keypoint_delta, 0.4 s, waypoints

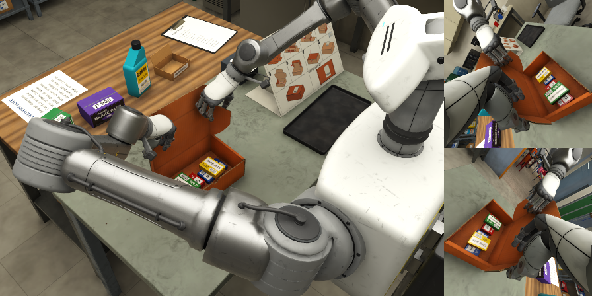R -32 872 966, -19 96 21, -78 -2 -63, 42, tips 11 3 134, 25 63 136, 6 61 135, -11 67 132. L -184 872 825, -19 96 21, -68 2 -73, 43, tips 11 -3 134, 25 -60 136, 7 -64 135, -11 -64 132. Base. Camera 1087, 0 73 69, 100 1 0

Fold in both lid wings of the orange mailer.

R501500502494500495509501506t501506500i500496499m500497500r500490500 L497500498507501507493501492t501497500i500505500m500508500r500508500 B500500500
